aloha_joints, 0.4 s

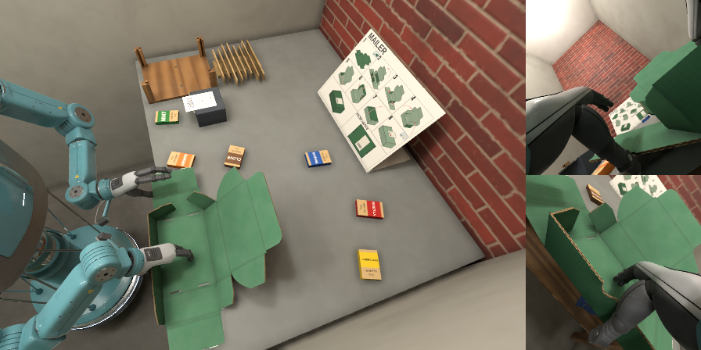R joints 34 17 -30 110 16 -89 15, 518 -135 800, -3 -9 -100, 94 32 -6, 96, tips 16 -8 122, 22 106 124, 4 107 125. L joints 35 25 -79 109 -68 -89 92, 495 97 845, 85 14 -51, -50 -11 -86, 96, tips 15 14 122, 21 -106 124, 4 -106 126. Torso joints 244. Base. Camera 730 -331 1617, 10 49 -87, 99 -11 5
[0.605, 0.434, -1.380, 1.906, -1.179, -1.553, 1.608, 1.00, 0.015, 0.014, 0.122, 0.021, -0.106, 0.124, 0.004, -0.106, 0.126, 0.599, 0.304, -0.527, 1.915, 0.282, -1.550, 0.269, 1.00, 0.016, -0.008, 0.122, 0.022, 0.106, 0.124, 0.004, 0.107, 0.125, 0.244, 0.000, 0.000, 0.000]

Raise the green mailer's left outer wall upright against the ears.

[0.687, 0.592, -1.220, 2.216, -0.730, -1.453, 1.494, 1.00, 0.015, 0.011, 0.123, 0.021, -0.106, 0.125, 0.004, -0.106, 0.126, 0.607, 0.300, -0.528, 1.882, 0.301, -1.568, 0.261, 0.89, 0.015, -0.008, 0.122, 0.022, 0.106, 0.124, 0.005, 0.099, 0.127, 0.244, 0.000, 0.000, 0.000]
